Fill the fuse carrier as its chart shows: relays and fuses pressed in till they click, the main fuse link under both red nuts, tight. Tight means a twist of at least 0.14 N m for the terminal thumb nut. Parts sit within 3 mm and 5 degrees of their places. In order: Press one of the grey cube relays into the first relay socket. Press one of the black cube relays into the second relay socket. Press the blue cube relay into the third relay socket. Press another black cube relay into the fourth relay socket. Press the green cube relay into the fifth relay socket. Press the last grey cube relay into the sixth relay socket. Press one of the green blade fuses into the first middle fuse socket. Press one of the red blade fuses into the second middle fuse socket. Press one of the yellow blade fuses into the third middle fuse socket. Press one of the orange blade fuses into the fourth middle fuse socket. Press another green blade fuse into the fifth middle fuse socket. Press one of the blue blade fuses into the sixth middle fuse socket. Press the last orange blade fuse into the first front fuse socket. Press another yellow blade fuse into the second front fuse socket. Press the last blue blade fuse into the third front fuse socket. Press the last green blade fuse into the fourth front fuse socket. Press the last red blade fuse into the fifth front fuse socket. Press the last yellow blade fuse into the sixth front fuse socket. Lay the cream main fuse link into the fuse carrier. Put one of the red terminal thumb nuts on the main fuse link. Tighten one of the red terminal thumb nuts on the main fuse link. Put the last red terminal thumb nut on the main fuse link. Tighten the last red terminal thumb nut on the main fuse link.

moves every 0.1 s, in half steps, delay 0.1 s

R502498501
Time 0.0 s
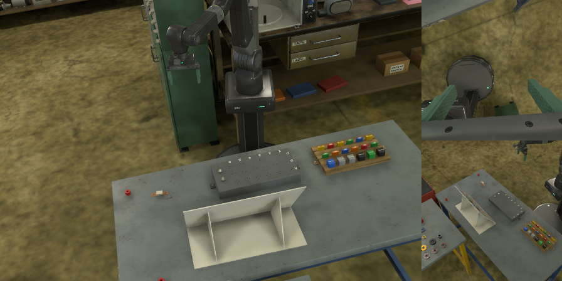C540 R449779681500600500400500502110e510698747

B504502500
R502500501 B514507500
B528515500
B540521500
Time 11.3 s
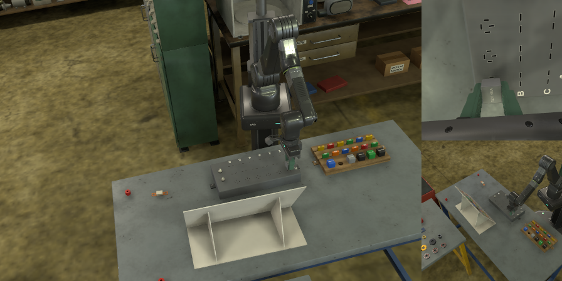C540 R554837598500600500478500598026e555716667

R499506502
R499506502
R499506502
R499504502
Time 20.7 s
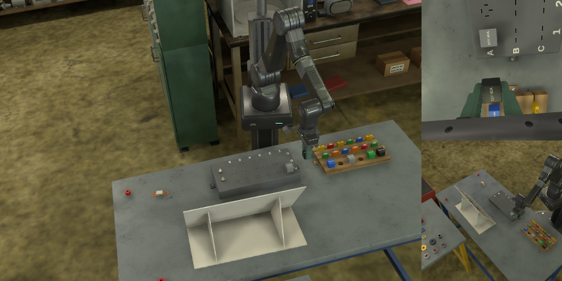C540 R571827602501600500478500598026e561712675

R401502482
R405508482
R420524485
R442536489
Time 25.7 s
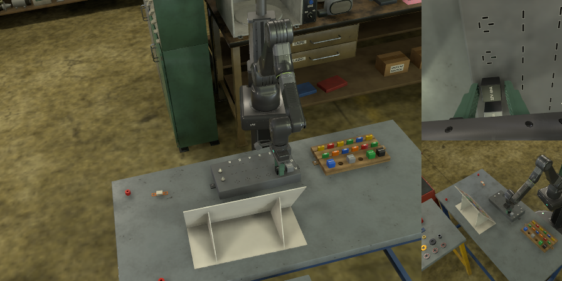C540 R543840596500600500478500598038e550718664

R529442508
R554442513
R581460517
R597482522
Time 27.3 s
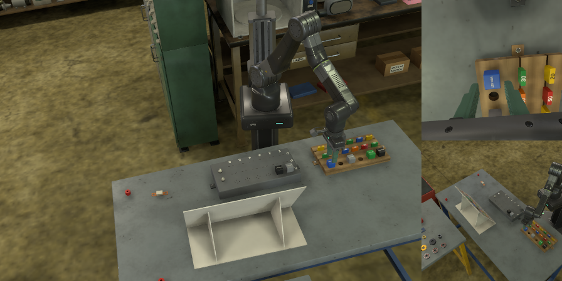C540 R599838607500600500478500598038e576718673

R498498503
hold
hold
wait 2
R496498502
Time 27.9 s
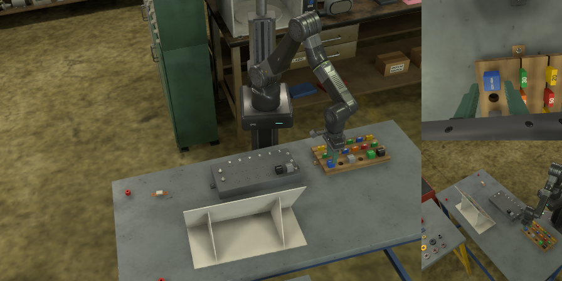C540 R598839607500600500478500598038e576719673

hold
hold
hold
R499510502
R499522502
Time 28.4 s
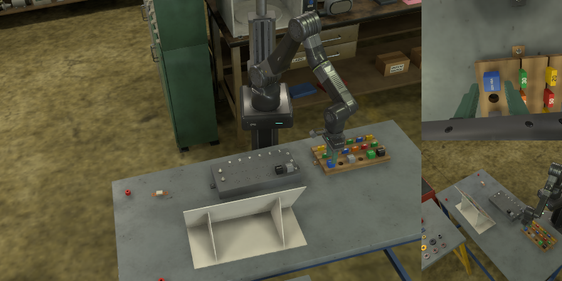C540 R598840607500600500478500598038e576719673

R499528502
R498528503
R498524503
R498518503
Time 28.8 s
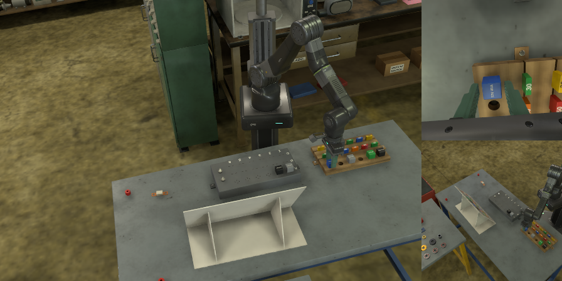C540 R598846607500600500478500598038e578721670

R498508503
hold
hold
R499500502500500500461
hold
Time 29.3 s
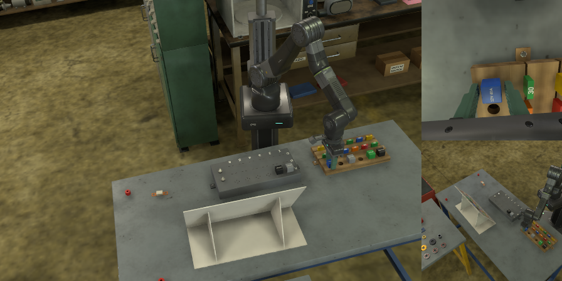C540 R598848607500600500478500598038e578722669

hold
hold
hold
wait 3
R497480500
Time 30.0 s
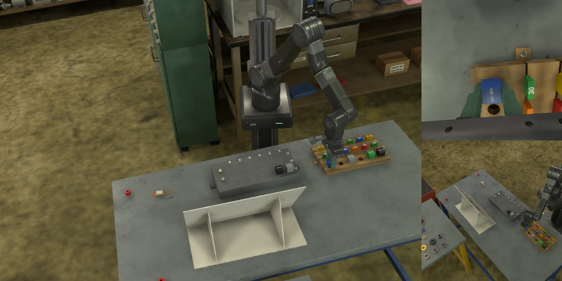C540 R598848607500600500478500598026e579723669

R497460500
R496434502
R492420501
R466424496
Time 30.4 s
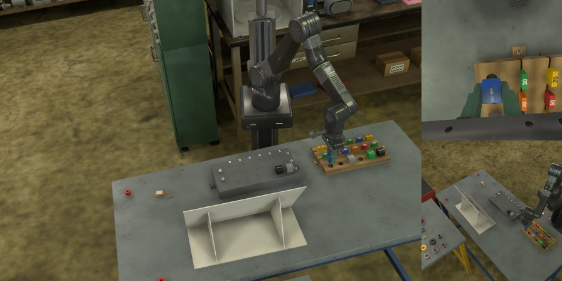C540 R598838607500600500478500598026e576719672

R436440490
R414464484
R403484481
R401496482
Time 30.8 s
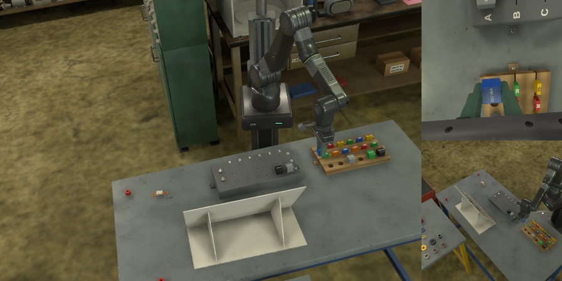C540 R584827604500600500478500598026e568713677

R401498482
R401498482
R401498482
R401498482
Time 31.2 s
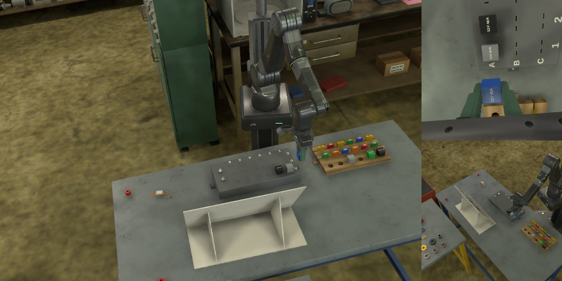C540 R563827600500600500478500598026e558713674

R401500482
R401504482
R407508483
R423524488
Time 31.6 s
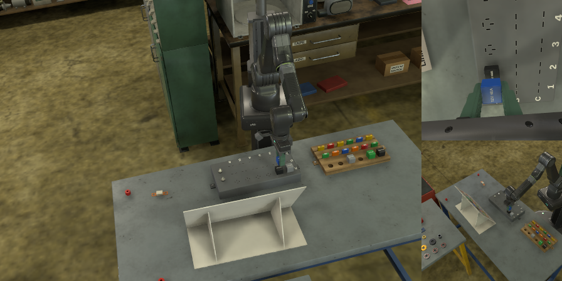C540 R542828595500600500478500598026e549714670

R442538491
R469538495
R490528500
R500514503
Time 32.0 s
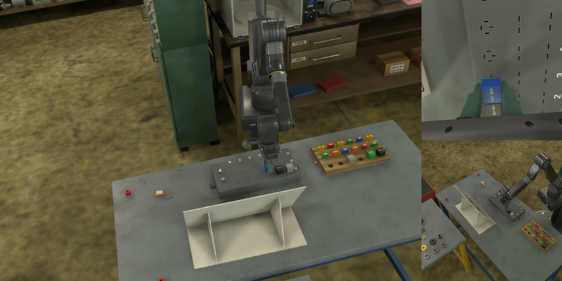C540 R531835593500600500478500598026e544717664

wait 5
R502498501
hold
hold
hold
R500502503
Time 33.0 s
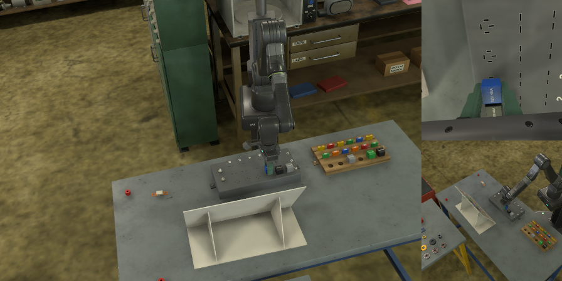C540 R532837593500600500478500598026e544718663

R500506503
R499508502
R500506500
R502506501
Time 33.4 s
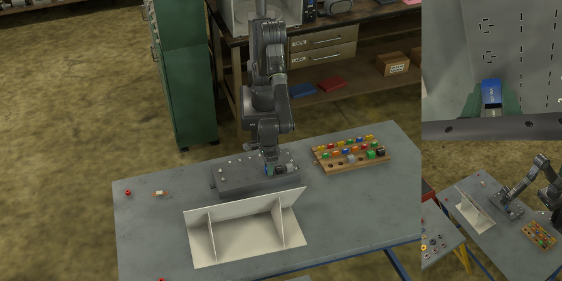C540 R532838593500600500478500598026e544719663

R500506503
hold
hold
hold
R500506503
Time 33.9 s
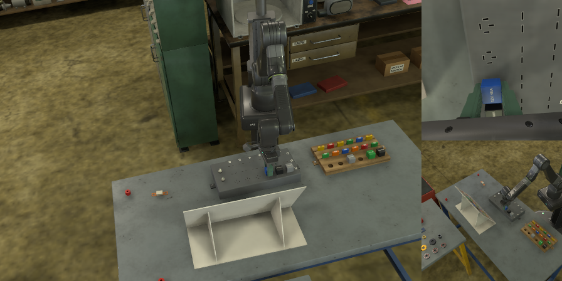C540 R532839593500600500478500598026e544719662

R500512503
R500516503
R500518503
R500520503
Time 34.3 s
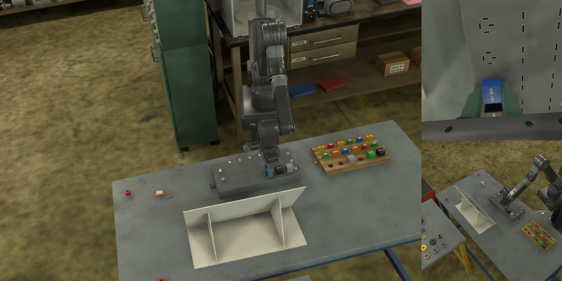C540 R532840593500600500478500598026e544720661

R500520503
hold
R500512503
R500504503
R500496503
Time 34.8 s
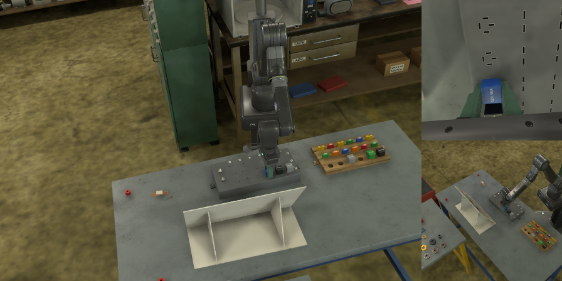C540 R532841593500600500478500598026e544720661

R500494503
hold
hold
R500494503500500500515
R500494503500500500512
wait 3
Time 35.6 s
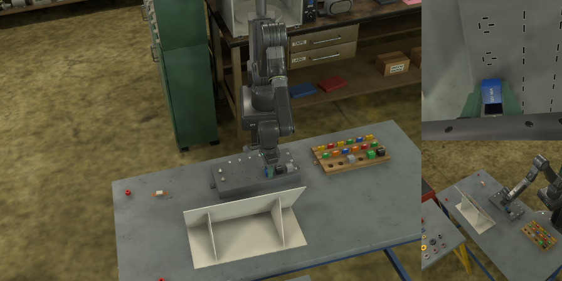C540 R532841593500600500478500598026e544720661

hold
hold
hold
hold
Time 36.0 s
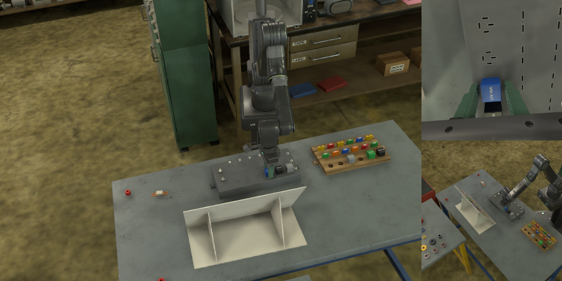C540 R532840593500600500478500598038e544720661

hold
R499478502
R505456503
R527440507
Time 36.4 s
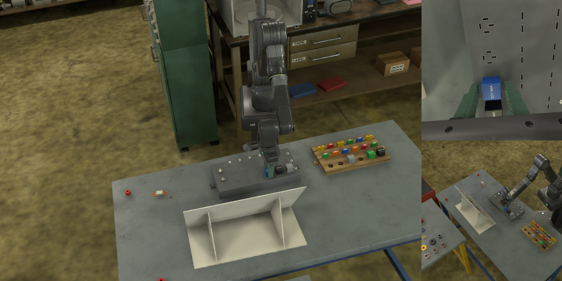C540 R532838593500600500478500598038e544719662

R554442513
R581460517
R597482522
R603494523
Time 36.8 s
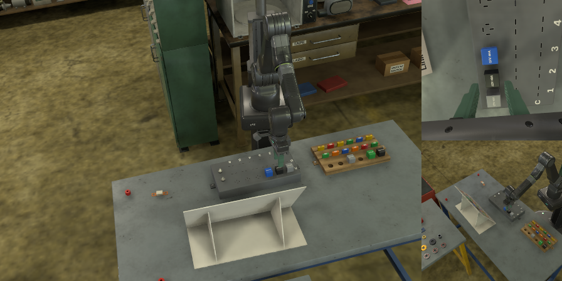C540 R542828596500600500478500598038e549714670

R603498523
R603498523
R603498523
R602498525
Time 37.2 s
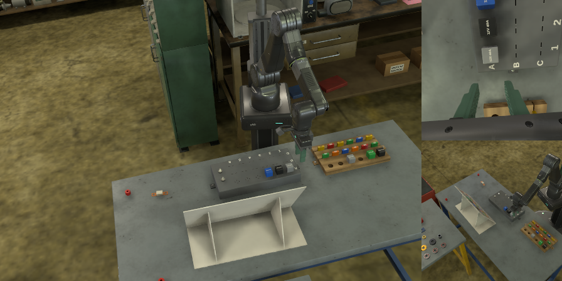C540 R564827600499600500478500598038e558713674

R602500525
R603500523
R602498522
R600498524
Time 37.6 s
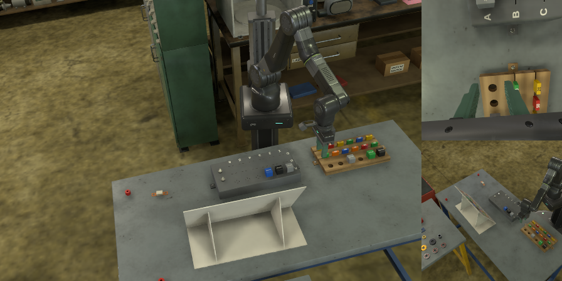C540 R590828606499600500478500598038e568713677

R602498525
R603498523
R600498524
R600498524
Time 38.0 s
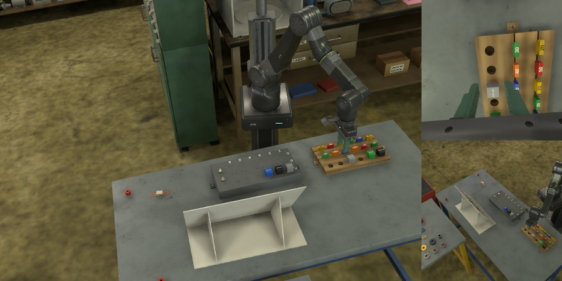C540 R609827610499600500478500598038e578716679

R600500524
R600498524
R600500524
R600506524
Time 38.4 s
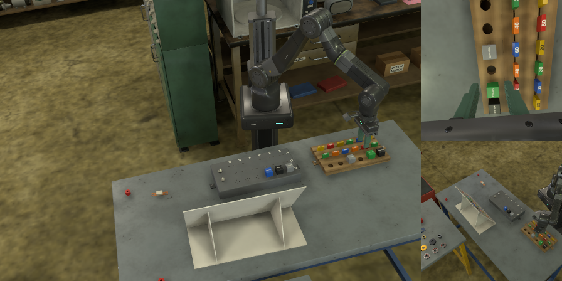C540 R634827615499600500478500598038e589720681

R594518522
R569536517
R542550510
R518544505
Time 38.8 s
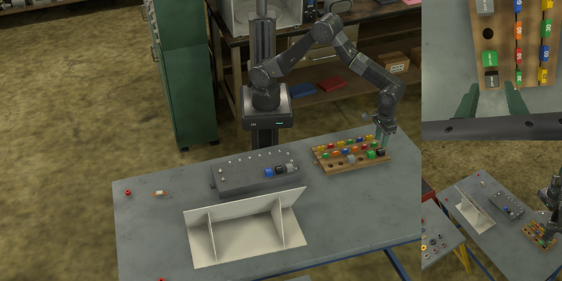C540 R652834619499600500478500598038e600727681

R503530502
R496514502
hold
R499498502
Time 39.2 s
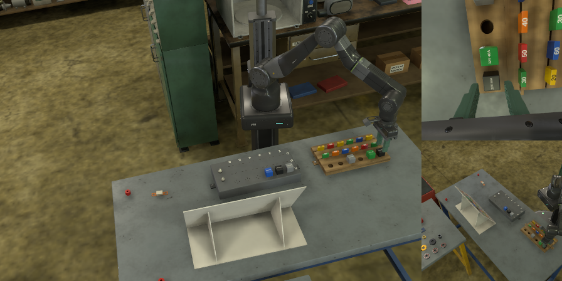C540 R653839619500600500478500598038e603731680

hold
R499500502
R499510502
R497522500
R496528502
R496528502
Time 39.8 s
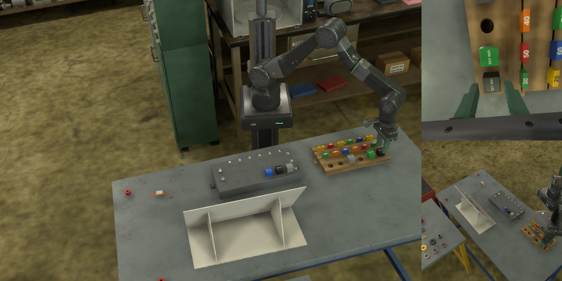C540 R654842619500600500478500598038e604732679

R499524502
R499518502
hold
hold
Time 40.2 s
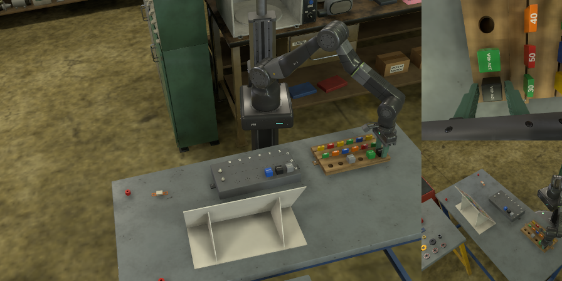C540 R653848619500600500478500598038e606734678

R498498503498500499461
hold
hold
hold
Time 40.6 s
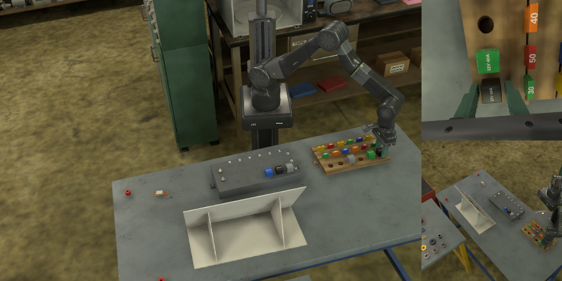C540 R653848620500600500478500598038e606734678

R497498500
hold
hold
R499498502
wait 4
R496498502
hold
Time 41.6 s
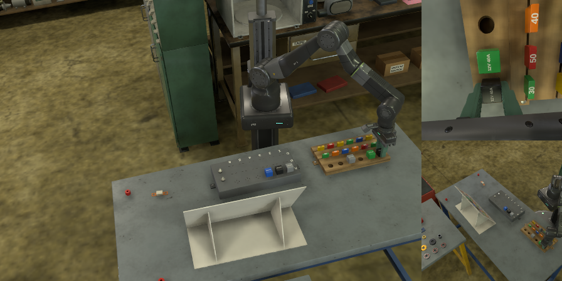C540 R653848619500600500478500598026e606734678

hold
hold
R499480502
R499460502
R496434502
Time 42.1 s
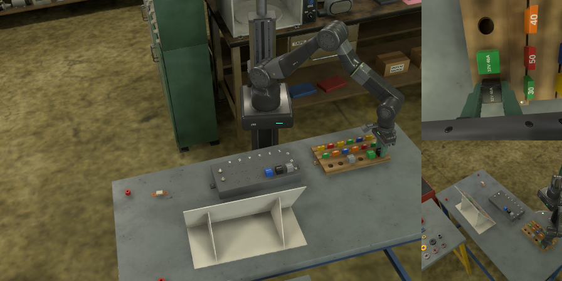C540 R653848619500600500478500598026e605734678

R490420500
R460422494
R429440487
R403464481
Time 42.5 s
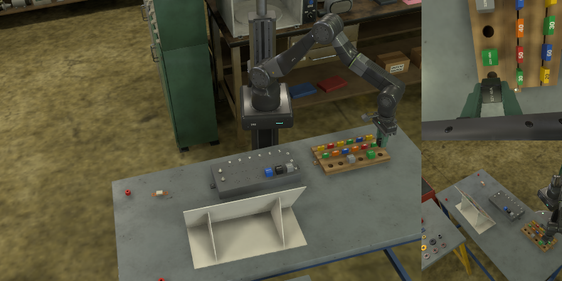C540 R652834619500600499478501598026e599726681

R393486479
R390496479
R390498479
R387498480
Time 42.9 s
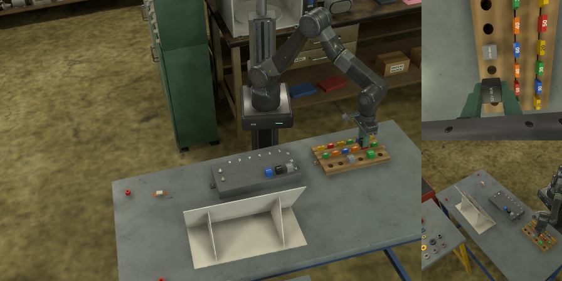C540 R628828614501600500478500598026e587719681

R387498480
R390498479
R390498479
R388498478
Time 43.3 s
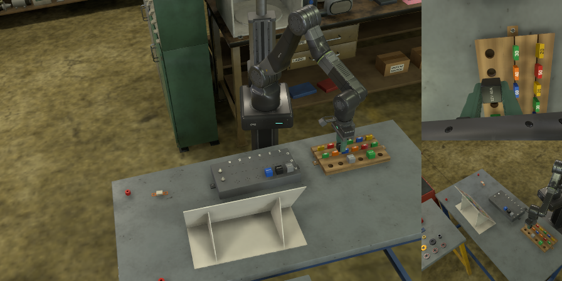C540 R605828609501600500478500598026e575715679

R388498478
R390498479
R390498479
R390498479
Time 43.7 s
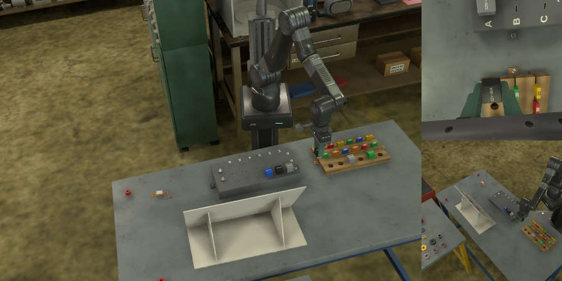C540 R581828604501600500478500598026e565713676

R389498481
R389498481
R390498479
R391498478
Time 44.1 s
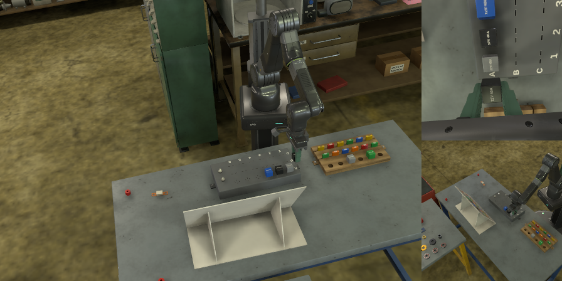C540 R557827599501600500478500598026e555712673

R391498478
R390502479
R394508480
R415524485
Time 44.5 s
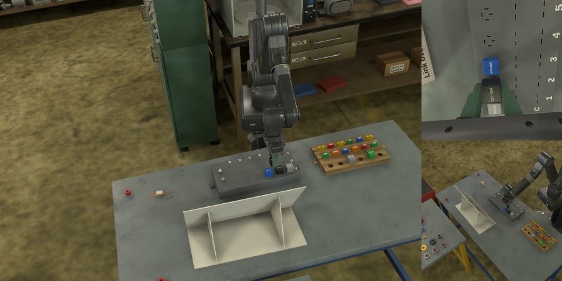C540 R534828594501600500478500598026e545714668

R442538489
R471538497
R490528500
R500514503
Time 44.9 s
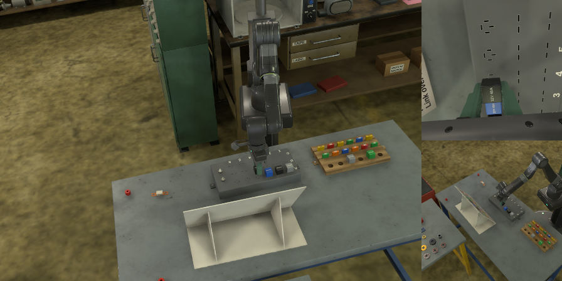C540 R520835591501600500478500598026e539719662

hold
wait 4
R502498501
hold
R502500501
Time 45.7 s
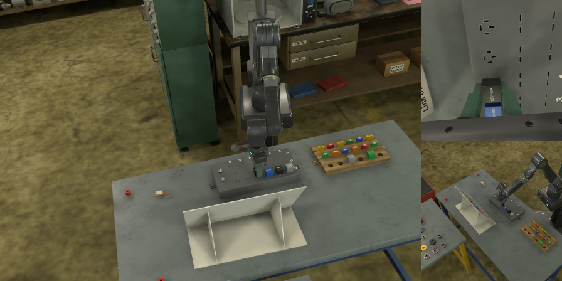C540 R520836591500600500478500598026e539720661

R502500501
hold
hold
R502500504
R503504502
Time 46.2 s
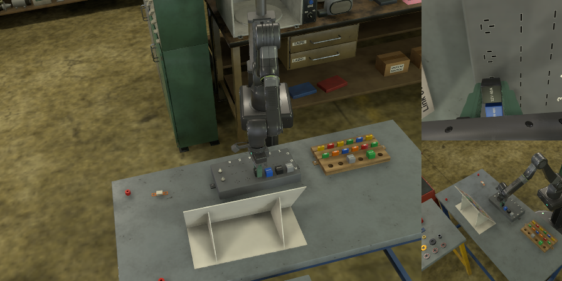C540 R521837591500600500478500598026e539720661

R503506502
R500506503
R499508502
R499508502
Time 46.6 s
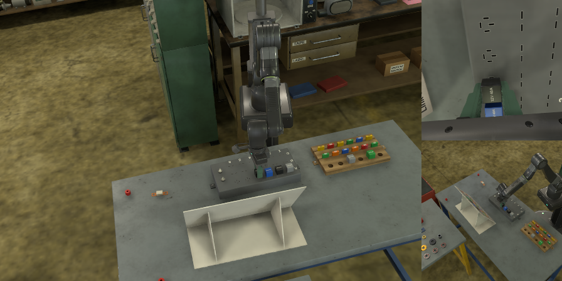C540 R521838591500600500478500598026e539720661

hold
hold
R502506501
R502512501
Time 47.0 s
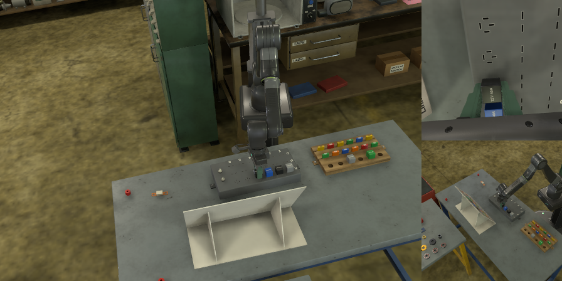C540 R521839591500600500478500598026e539721660

R502516501
R502518501
R502520501
R502518501
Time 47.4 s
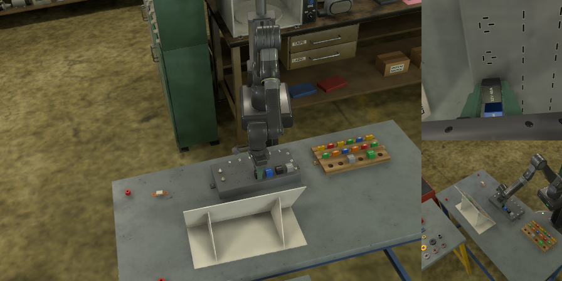C540 R521841591500600500478500598026e539721659

R502514501
R502512501
R502504501
R500496503
R500494503
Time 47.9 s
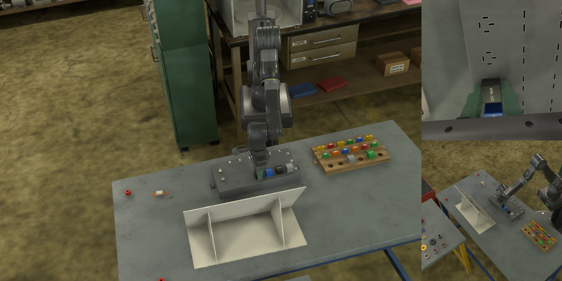C540 R521841591500600500478500598026e539722659

hold
hold
R502494501500500500515
R502494501500500500512
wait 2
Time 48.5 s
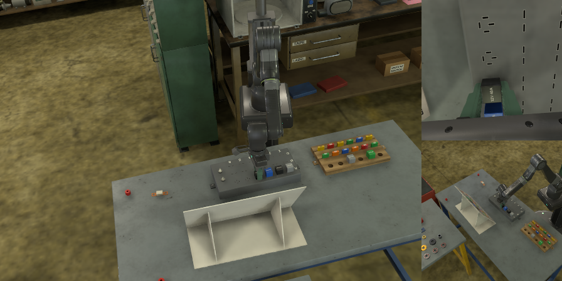C540 R521841591500600500478500598026e539721659

R500498503
hold
hold
hold
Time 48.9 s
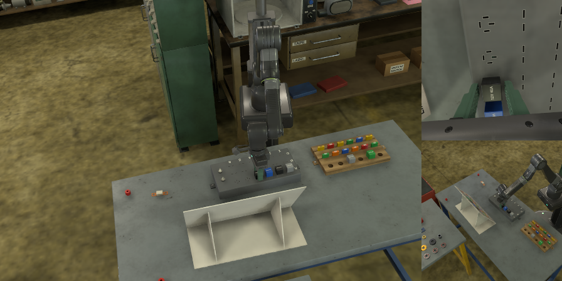C540 R521840591500600500478500598038e539721659

R500478503
R505456503
R529440508
R554442513
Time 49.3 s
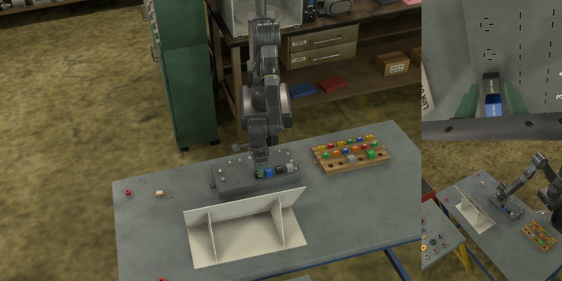C540 R522834591500600500478500598038e539719662

R579460519
R597482522
R603496523
R603498523
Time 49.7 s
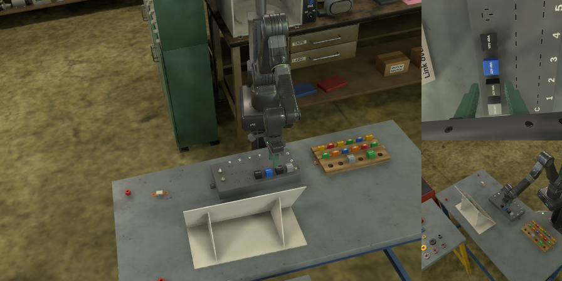C540 R540827595500600500478500598038e546714669

R603498523
R603498523
R603500523
R603500523
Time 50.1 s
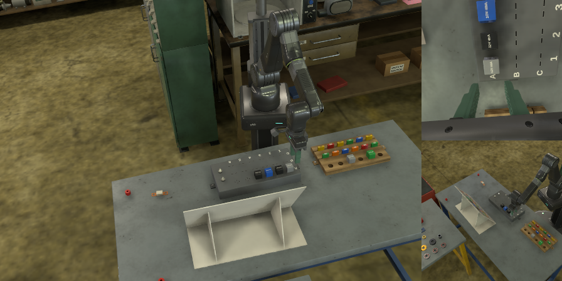C540 R562827600500600500478500598038e556713673

R600498524
R600498524
R602500525
R603500523
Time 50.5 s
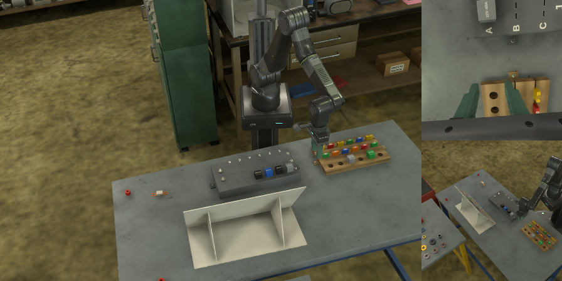C540 R584828604499600500478500598038e565713676

R602498522
R600498524
R600498524
R602498525
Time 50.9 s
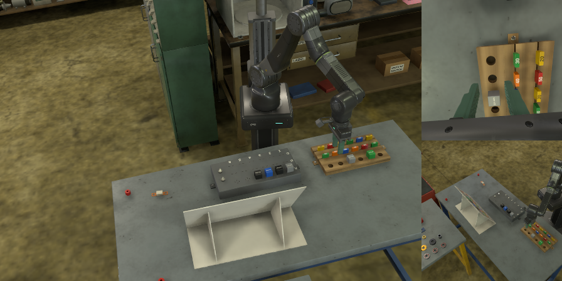C540 R607828609499600500478500598038e575715679

R602498525
R600500524
R600506521
R593516521
